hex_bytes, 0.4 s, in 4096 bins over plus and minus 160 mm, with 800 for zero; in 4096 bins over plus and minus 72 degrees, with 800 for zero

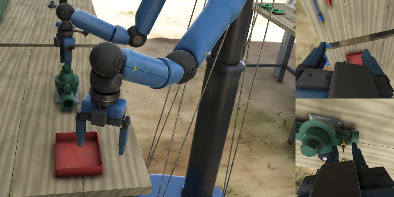R -301 674 1512, 0 100 0, -55 0 84, 36. L -63 541 741, -2 100 -2, -98 -1 19, 94. Camera 810, 4 48 88, 100 -9 0

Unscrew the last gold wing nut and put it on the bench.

7F17CF8EB8007FF725B67800800800800800800000
